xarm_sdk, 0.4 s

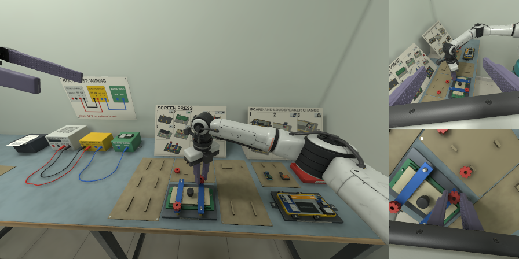R 534 -90 63, 0 0 -100, 43 -90 0, 26. L 463 218 471, 12 -92 -38, -99 -14 3, 128. Base. Camera 161 -12 505, 87 -12 -48, -13 -99 0
right.set_servo_cartesian([533.6, -89.5, 62.9, 180.0, -0.2, 25.2])
right.set_gripper_position(175)
left.set_servo_cartesian([463.0, 217.5, 470.7, 174.9, -67.3, -77.3])
left.set_gripper_position(850)
base.move(0.0, 0.0, 0.0)

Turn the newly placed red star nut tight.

right.set_servo_cartesian([532.6, -90.2, 63.8, 180.0, 0.1, -25.6])
right.set_gripper_position(145)
left.set_servo_cartesian([462.5, 217.2, 471.1, 175.0, -67.3, -77.4])
